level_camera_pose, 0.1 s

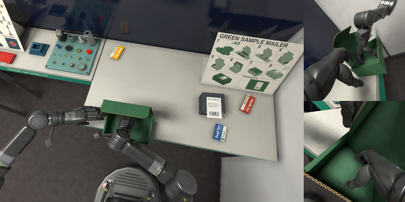R -139 894 172, 0 100 -6, 7 6 100, 83, tips 15 -2 124, 21 96 125, 4 96 126, -13 96 121, -27 97 106. L -279 796 183, 46 88 10, -86 47 -19, 83, tips 15 2 125, 21 -95 126, 4 -96 126, -13 -97 122, -28 -97 106. Base. Camera 1715, 0 94 34, 100 0 0
R465723293500600494507506600083t500500500i500500500m500500500r500500500l500500500 L430699296546588510414547481083t500500500i500500500m500500500r500500500l500500500 B500500500

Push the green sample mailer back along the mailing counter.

R466727292500599489506511599087m501508502l499500500 L436699294546588510414547481083i501499500m500499500
